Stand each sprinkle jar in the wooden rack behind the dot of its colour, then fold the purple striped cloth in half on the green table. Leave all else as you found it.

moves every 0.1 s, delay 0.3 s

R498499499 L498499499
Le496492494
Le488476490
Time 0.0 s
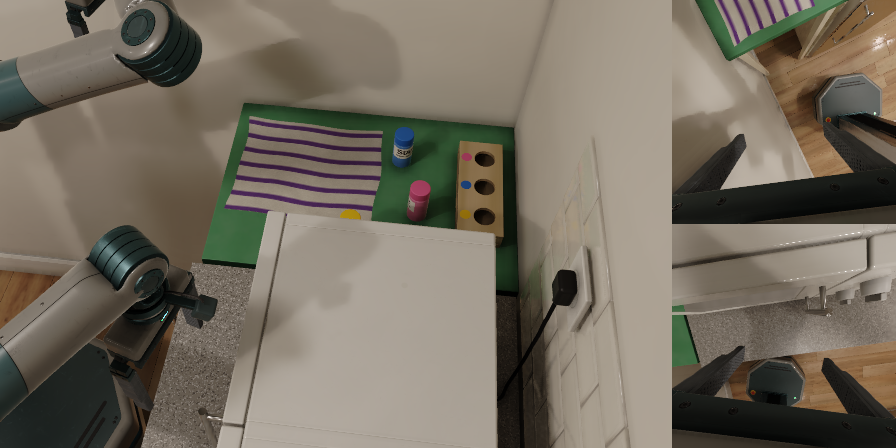C555 R441744359500600500460500408128e376688305 L391744529500600500460500408128e434679457

Le479461487
Le473454486
Le469452487
Le467452489
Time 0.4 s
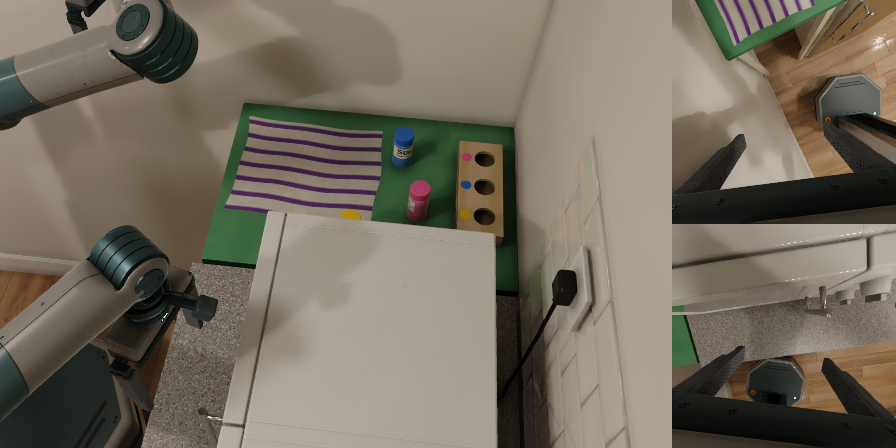C555 R441744359500600500460500408128e376688305 L391744529500600500460500408128e433676456

R499499500 Le465453492
Le464455495
Le463457497
Le462459500
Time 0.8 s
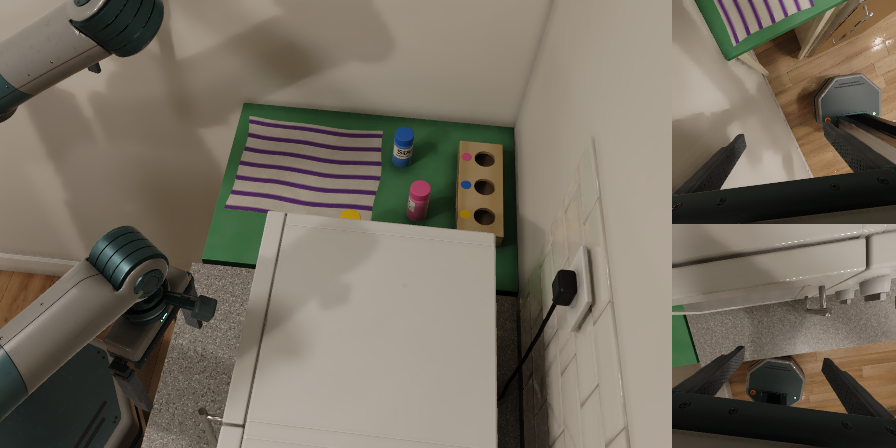C555 R441744359500600500460500408128e376689305 L391744529500600500461500408128e424661453

Le461461502
Le460463505
L499499500e460466507
Le467473507
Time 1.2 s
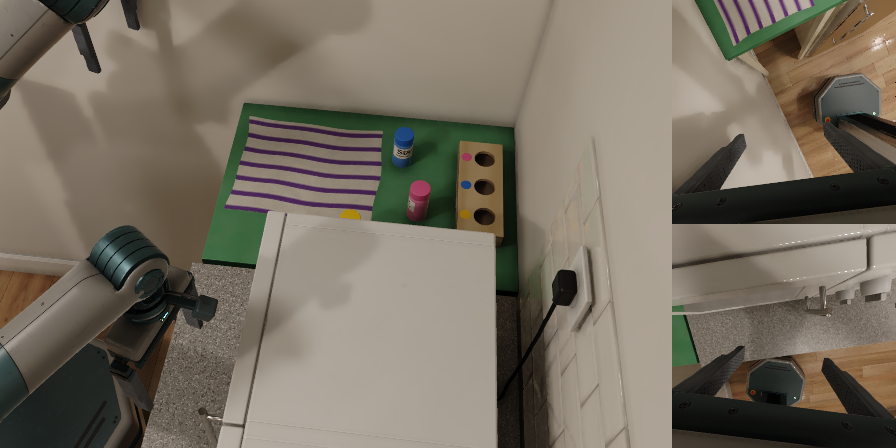C555 R441744359500600500460500408128e376688305 L391744529500600500460500408128e412647453

hold
hold
hold
hold
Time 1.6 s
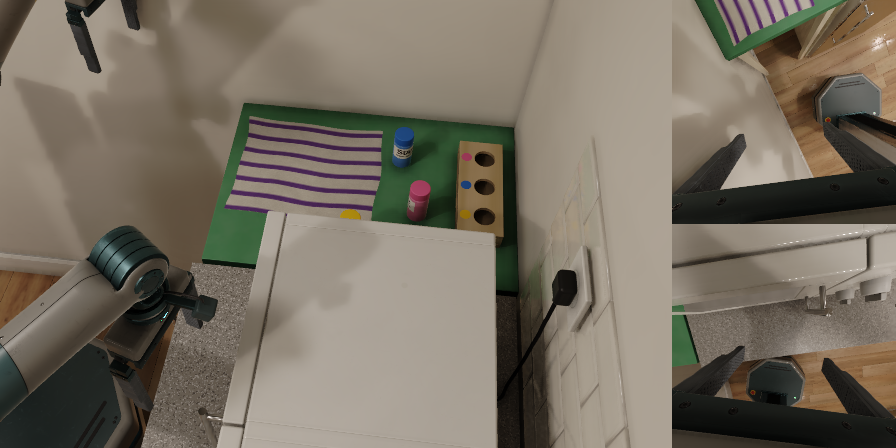C555 R441744359500600500460500408128e376689305 L391744529500600500460500408128e399635456

hold
hold
B500501499
B501506491
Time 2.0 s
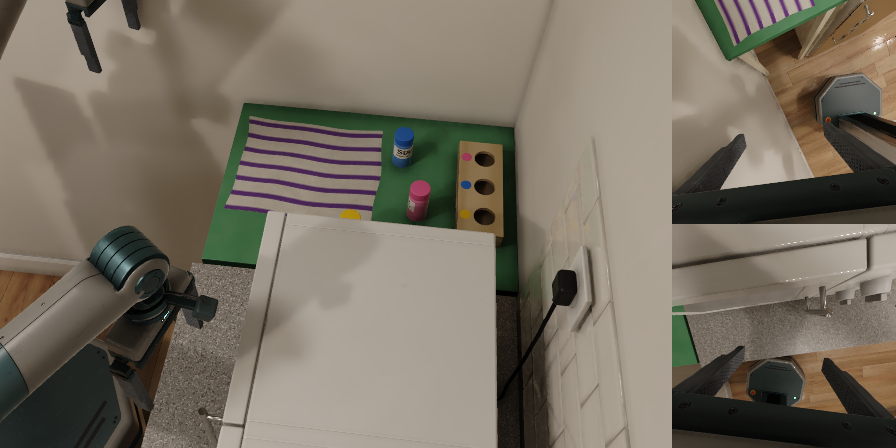C555 R441744359500600500460500408128e376689305 L391744529500600500460500408128e397633457

B503515477
B506526461
B509536447
B511543437
B512546432
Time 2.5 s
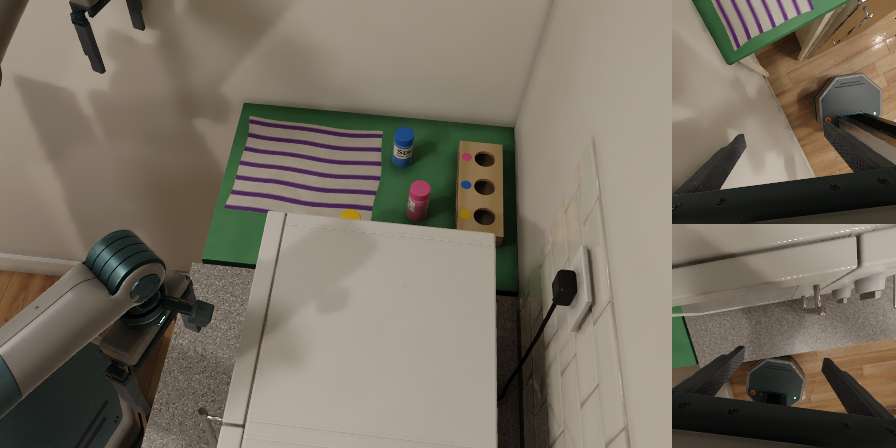C555 R440744357500600500457500410128e374688305 L396744528500600500458500409128e399633456

B513547430
B512544433
B510539441
B508531453
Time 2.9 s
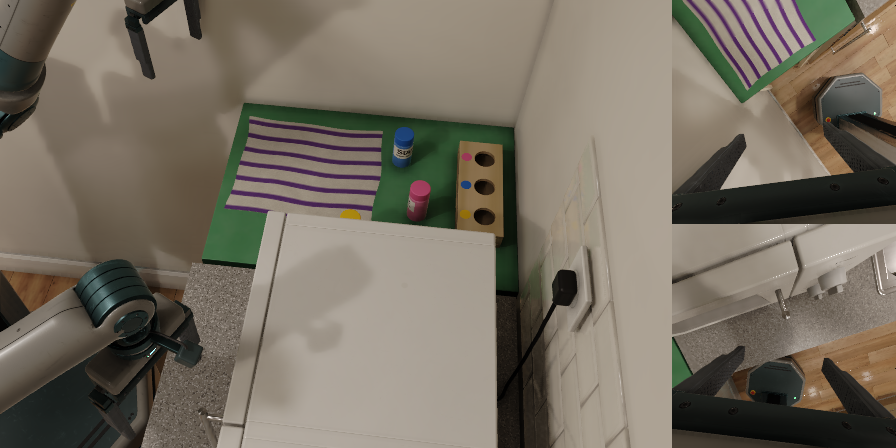C555 R439744346500600500442500419128e364689307 L425744523500600500442500418128e416633450

B505521468
L497498500 B502510485
hold
hold
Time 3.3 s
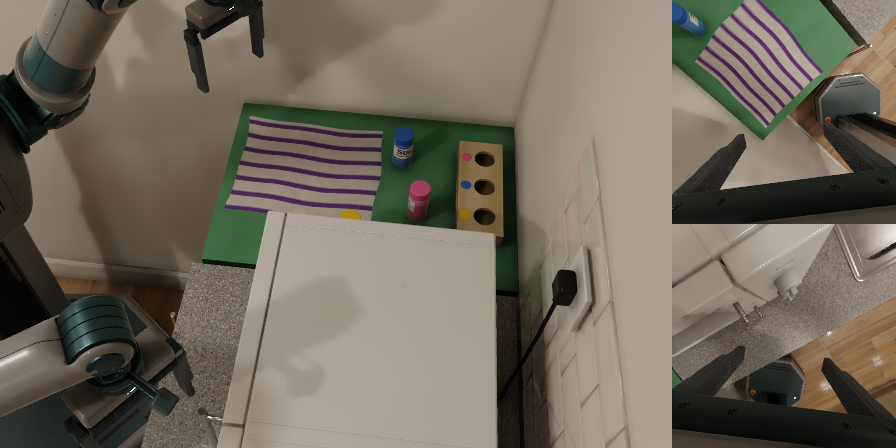C555 R435744336500600500428500430128e354689310 L453744512500600500429500430128e430633442

hold
hold
hold
hold
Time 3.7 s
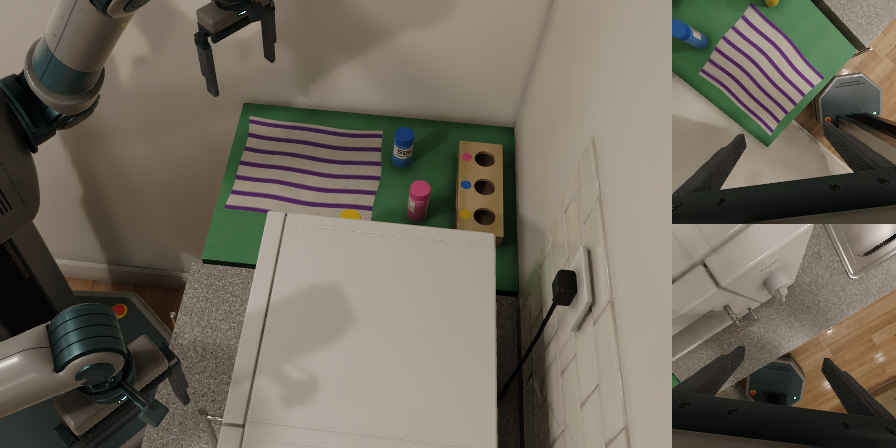C555 R434744334500600500427500432128e353688310 L456744509500600500427500431128e432633441

hold
hold
hold
hold
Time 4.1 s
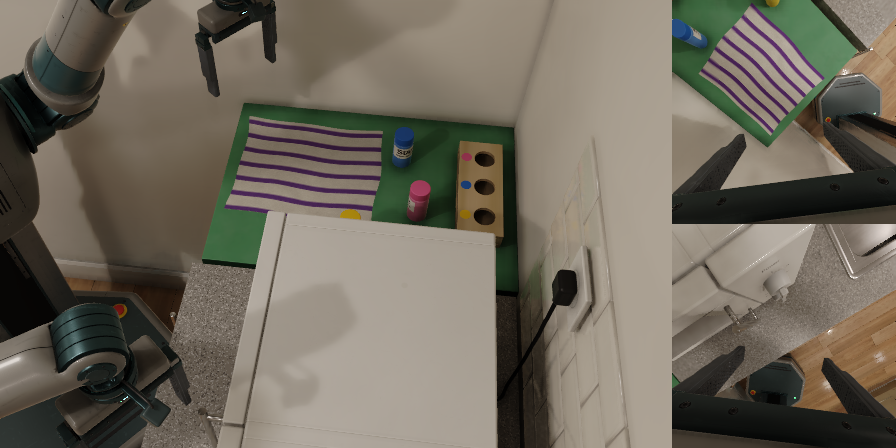C555 R434744334500600500427500432128e353689310 L456744510500600500427500431128e433633441

hold
L511506485498497497492
L523513469496494494482
L535519454495491492500e503512477
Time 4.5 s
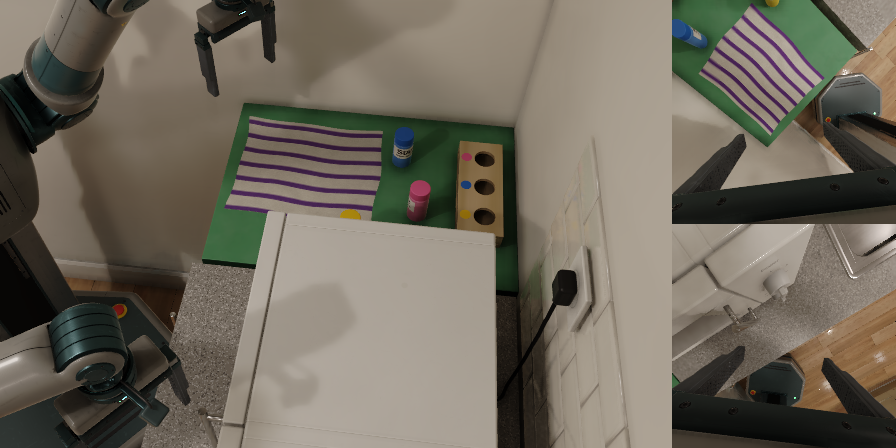C555 R434744334500600500427500432128e353688310 L456744509500600500427500431128e432633441

L541522447494489491491e503513475
L543524444493489490500e502514475
L544524444493489489491e503515474
L544524444492489489500e503516474
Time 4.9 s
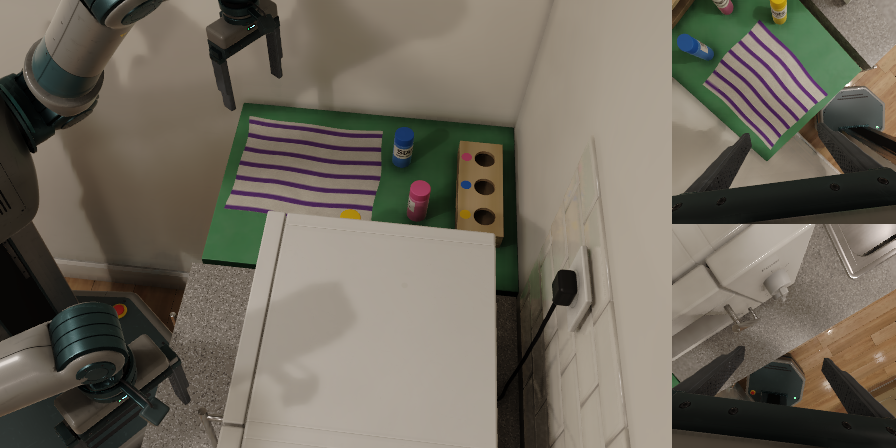C555 R434744334500600500427500432128e353688310 L463748500505600497432501427101e433635437

L545524444492488489491e504518472
L545524443492488489500e504520473
L545523443493488489490e503521473
L545523443493489489500
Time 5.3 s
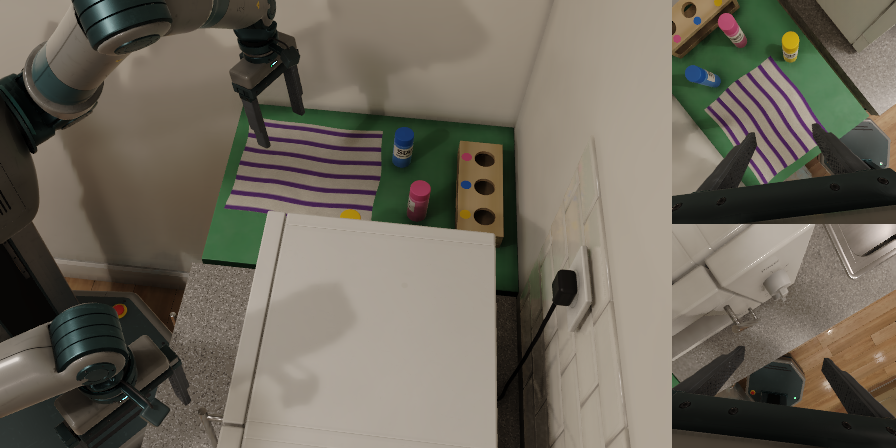C555 R434744334500600500427500432128e353688310 L477756483516598491441502419083e434640429

L545523444493489489493
L543522447493489489500
L538519452493490490500e503526473
L526513466
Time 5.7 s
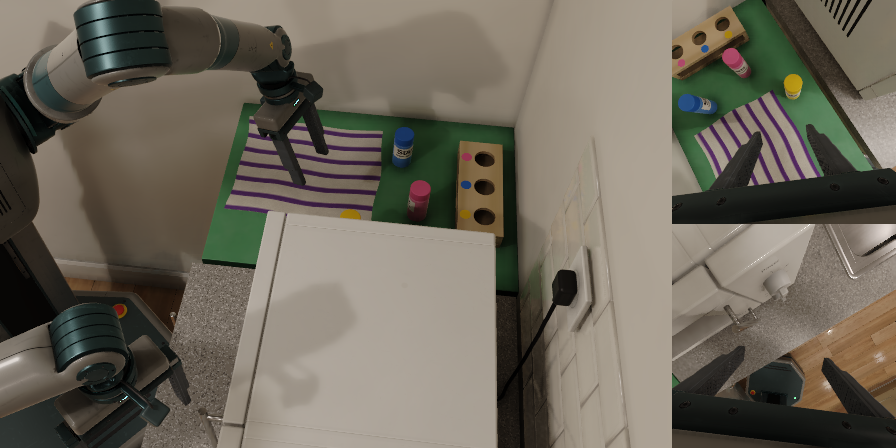C555 R434744334500600500427500432128e353688310 L492764465528595487452502412066e435646421

L514507481
hold
L501500498499499498500
hold
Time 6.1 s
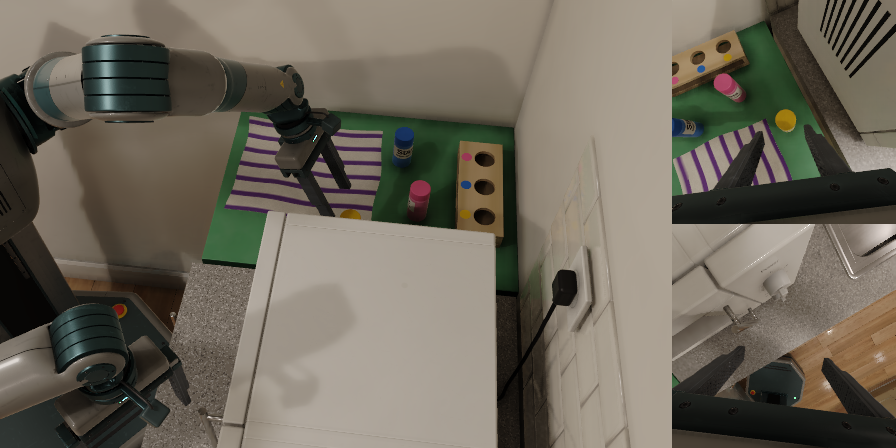C555 R434744334500600500427500432128e353688310 L503770452537591485461501408066e436653412

hold
hold
L504512497
L509524495
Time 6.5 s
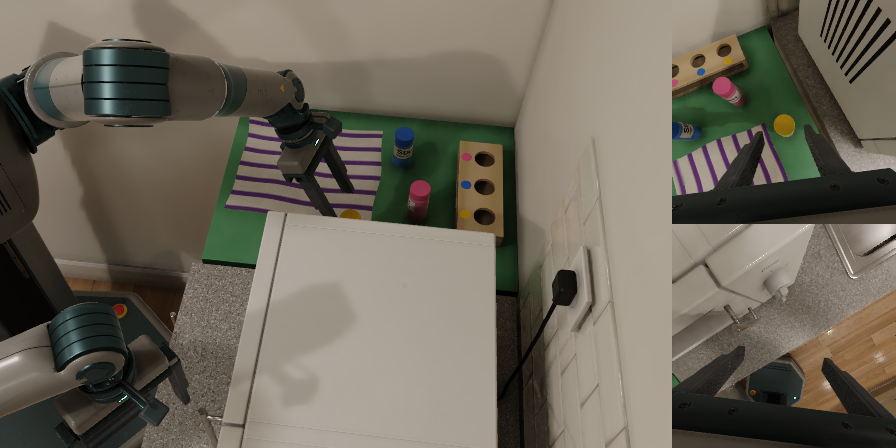C555 R434744334500600500427500432128e353688310 L504770450539591484462500408066e436655411

L513534493
L515536493e524530495
L513532494e521527496
L510525496e517523498
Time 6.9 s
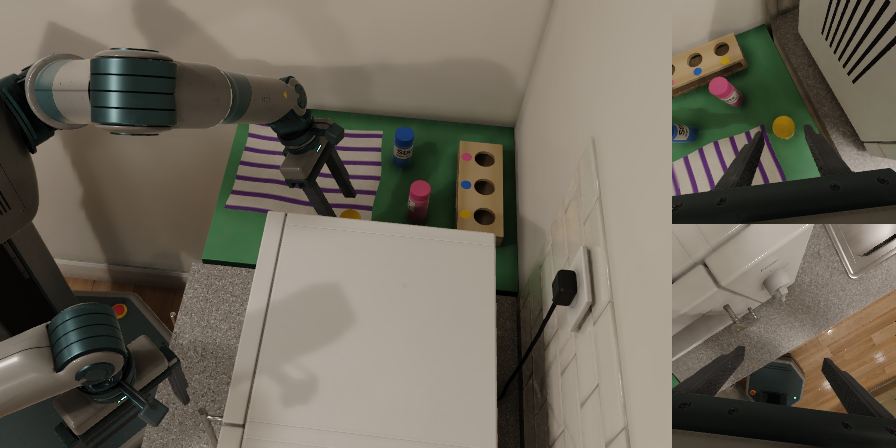C555 R434744334500600500427500432128e353688310 L505775449539591484462500408066e438657410

L506516497e511517497
Le506510498
hold
L499500500500500500460
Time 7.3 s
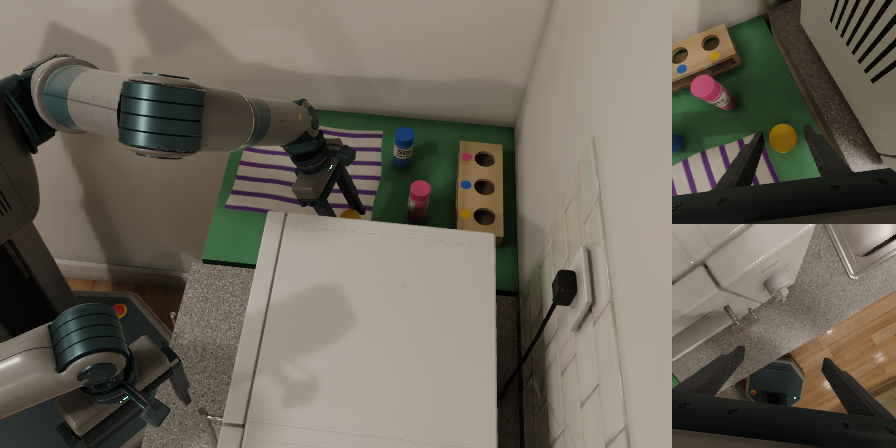C555 R434744334500600500427500432128e353688310 L510785447539591484462500408066e444665409

L499499500500500500460
L499499500500500500460
L498499500500500500461
hold
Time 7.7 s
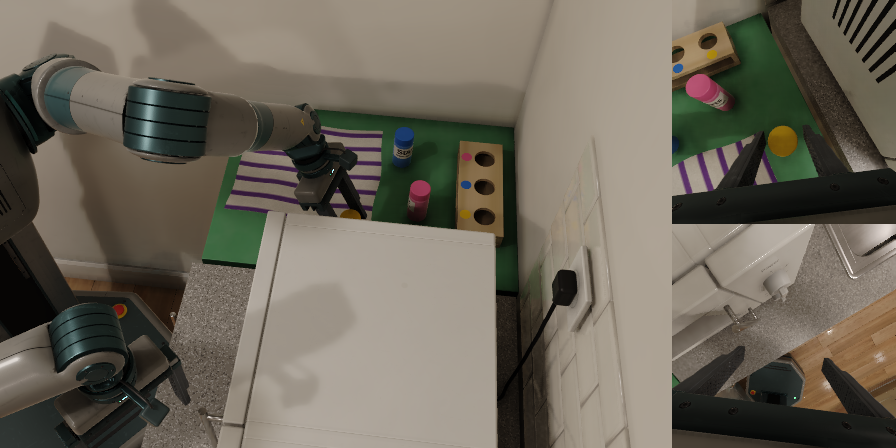C555 R434744334500600500427500432128e353688310 L510786447539591484462500408062e446667409

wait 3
L497497501
hold
hold
L498498500
hold
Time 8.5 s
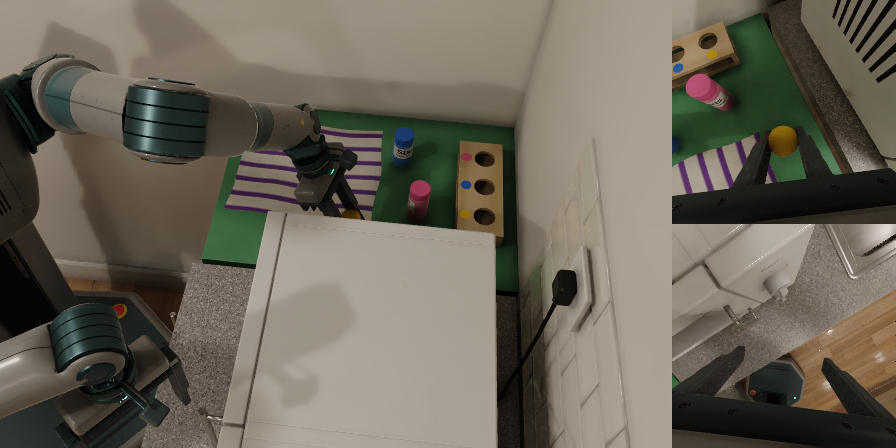C555 R434744334500600500427500432128e353688310 L510786447539591484462500408039e446667409

hold
L500480500
L503463501
L516454503
L532458506
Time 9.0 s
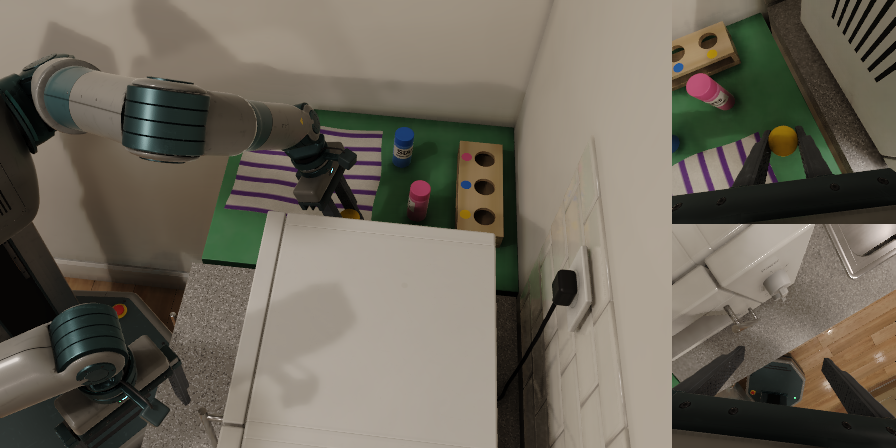C555 R434744334500600500427500432128e353688310 L510786447539591484462500408039e445667409

L548471509
L560484511
L565493511
L567497511
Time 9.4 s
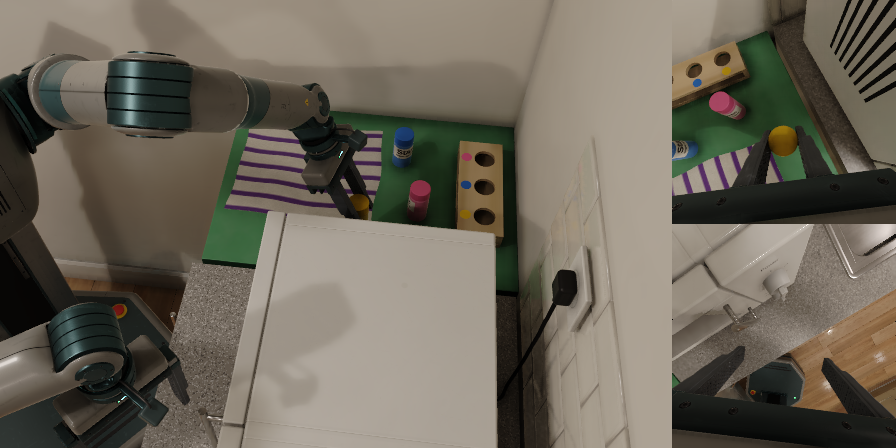C555 R434744334500600500427500432128e353688310 L516774448539591484462500408039e442660412

L566498511e538526524
L566498511e538529525
L566498511
L567498511
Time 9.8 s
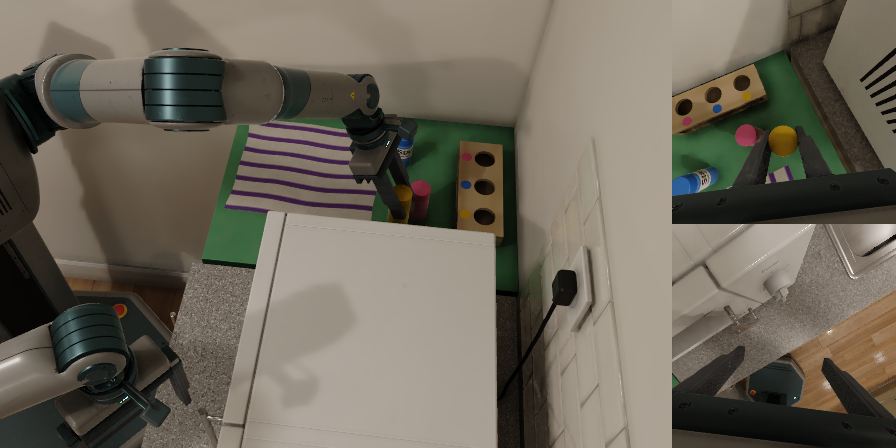C555 R434744334500600500427500432128e353688310 L536772451538591484462500408039e451663418

L565498510
L561499510
L553501508499501499500
L543503507
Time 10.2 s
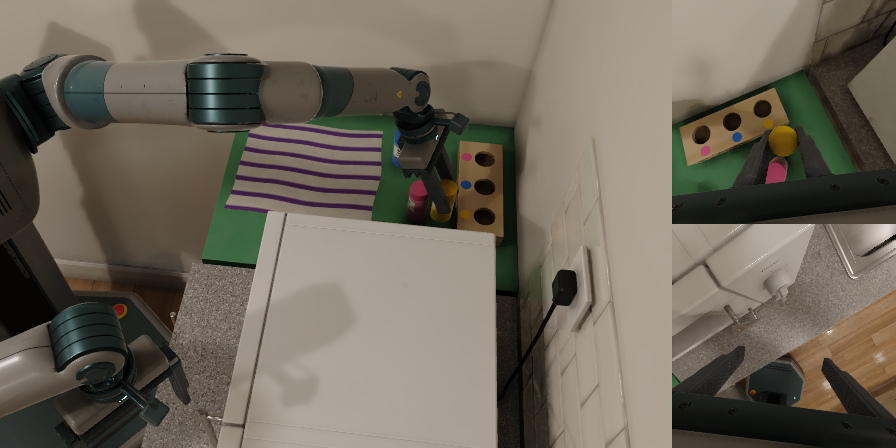C555 R434744334500600500427500432128e353688310 L557771454538591484462500408039e463672426

L528503505
hold
hold
hold
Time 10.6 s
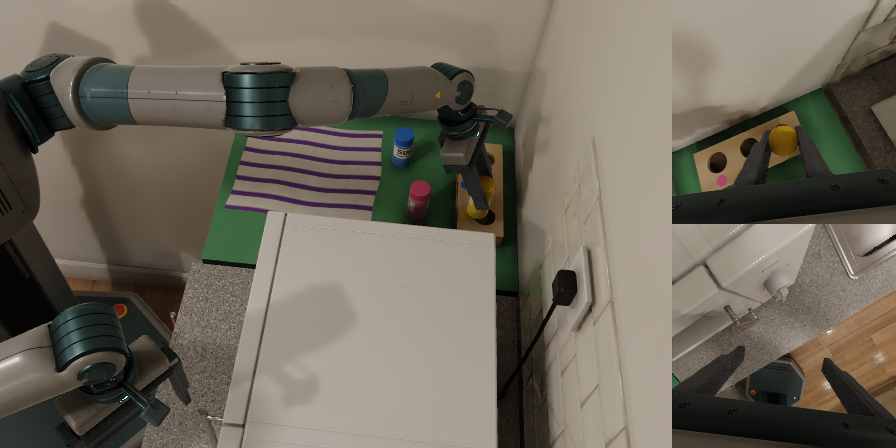C555 R434744334500600500427500432128e353688310 L574772457538591484461500408039e473684434

hold
hold
L499503500499500497500
L499509499499500495500
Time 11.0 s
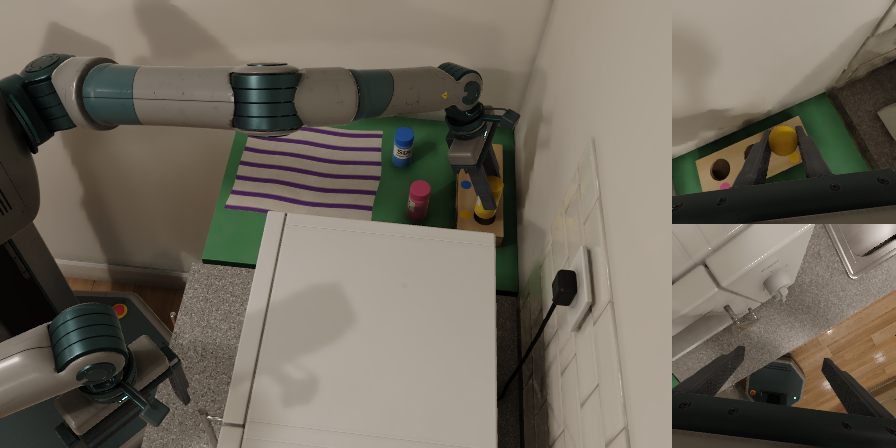C555 R434744334500600500427500432128e353688310 L576773457539591483461500408039e475686437

L498515499499500495500
L498518500
L498521500
L498521501500500499521
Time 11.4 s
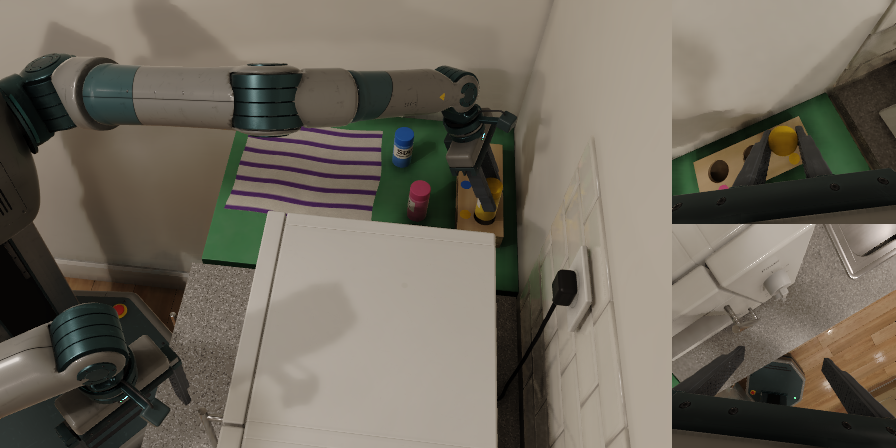C555 R434744334500600500427500432128e353688310 L577775457541589482461500408039e475686437

L498516500
L498508500
hold
hold
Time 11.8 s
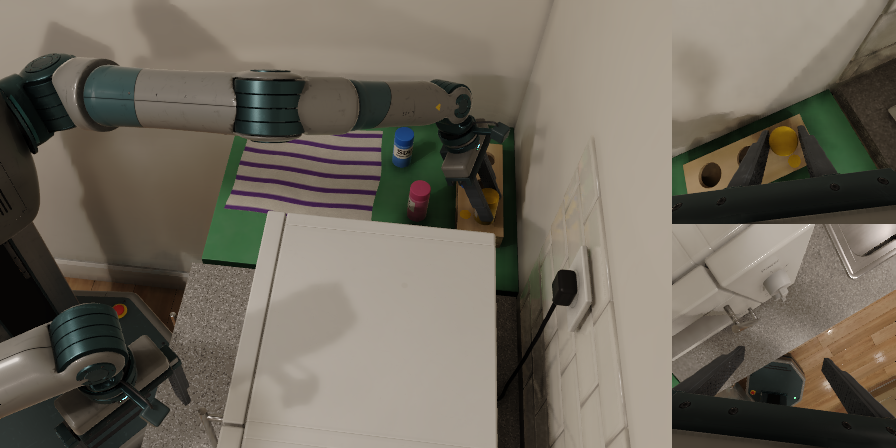C555 R434744334500600500427500432128e353688310 L577782457543589482461500408060e475689436

hold
hold
hold
L480493505500500501500
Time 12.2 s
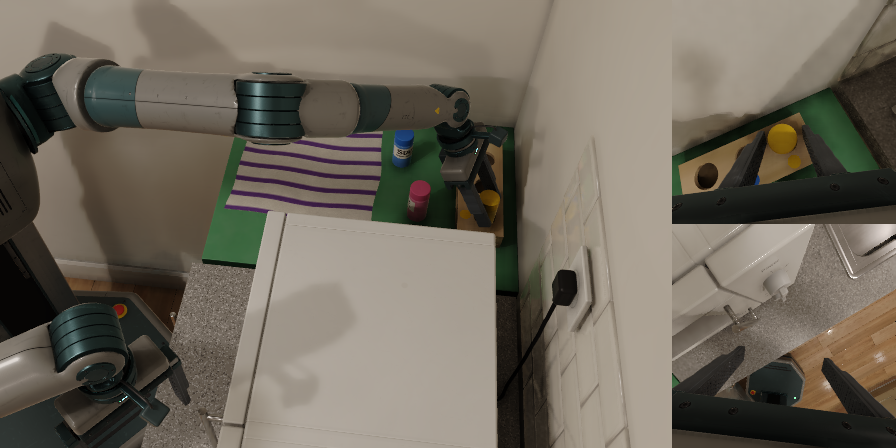C555 R434744334500600500427500432128e353688310 L577783457543588482461501408060e476690436

L462487511500499502503e486471493
L445480515
L436478518501500502500
L432477519501500503500
L432478519501500503503
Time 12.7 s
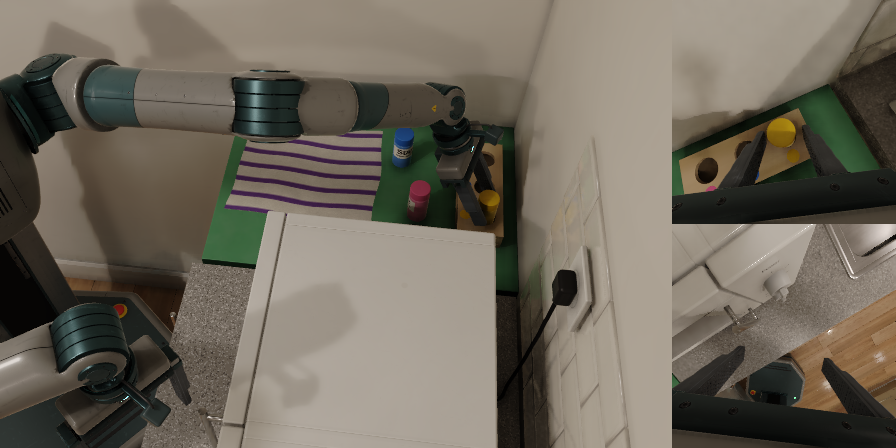C555 R434744334500600500427500432128e353688310 L573782458543589482461500408063e474686435

L435479518501500503500
L441481516501500503500
L457486512
hold
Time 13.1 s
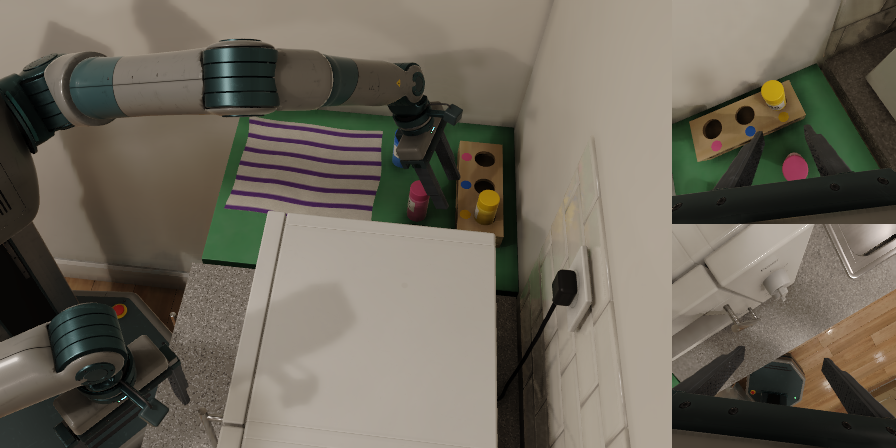C555 R434744334500600500427500432128e353688310 L553776464541589483462500408066e466671433

hold
hold
hold
hold
